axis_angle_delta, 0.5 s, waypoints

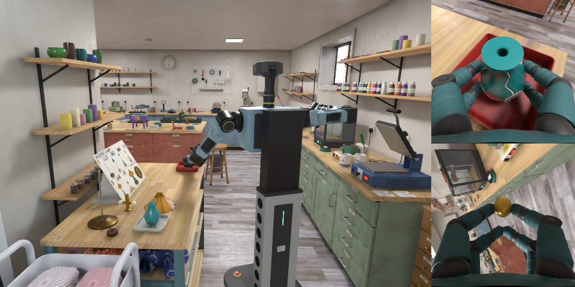R 456 -614 1147, 58 -57 -58, -34 47 -81, 19, tips 19 -18 131, 19 17 130, -19 6 127, -19 -6 127. L 666 316 853, 82 14 -55, 16 -99 0, 53, tips 19 34 131, 19 -35 131, -19 -37 131, -19 36 131. Base. Camera -1328 713 1441, 94 -28 -21, -29 -96 1

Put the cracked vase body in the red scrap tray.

right position: -0.1 0.0 0.0; rotation: -0.93 0.36 -0.04 0.1; gripper: 0.4; thumb: 0.0 1.4 -0.5; index: -0.1 -2.4 -1.1; middle: 0.0 -1.0 -0.5; ring: 0.0 1.1 -0.5
left position: -0.1 -0.1 -0.4; gripper: 7.4; thumb: 0.0 1.5 0.0; index: 0.0 -1.4 0.0; middle: 0.0 -1.4 0.0; ring: 0.0 1.4 0.0
base: 0.0 0.0 0.0
